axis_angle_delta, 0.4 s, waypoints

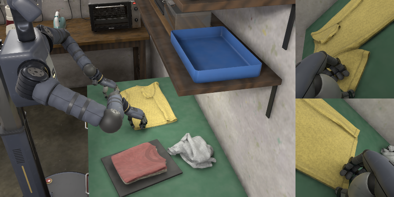R 494 -43 816, 1 -1 -100, 100 1 1, 24, tips 15 27 125, 21 66 125, 4 66 125, -12 67 121, -28 68 109. L 393 250 816, 1 0 -100, -100 0 -1, 29, tips 15 -24 124, 21 -68 125, 4 -69 125, -13 -69 122, -28 -72 110. Base. Camera 297 -1311 1856, 16 81 -56, 98 -21 -2

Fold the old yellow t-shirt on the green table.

right position: 0.5 0.0 -0.2; rotation: -0.04 0.99 0.12 0.2; gripper: 0.8; thumb: 0.0 1.0 0.0; index: 0.1 -0.8 0.0; middle: 0.0 -0.7 0.0; ring: 0.0 -0.8 0.0; little: 0.1 -0.8 0.0
left position: 0.5 0.0 -0.2; rotation: -0.15 0.99 0.06 0.1; gripper: 1.4; thumb: 0.0 -0.8 0.0; index: 0.0 0.9 0.0; middle: 0.0 0.8 0.1; ring: 0.0 0.8 0.0; little: 0.1 0.9 0.0
base: 0.0 0.0 0.0
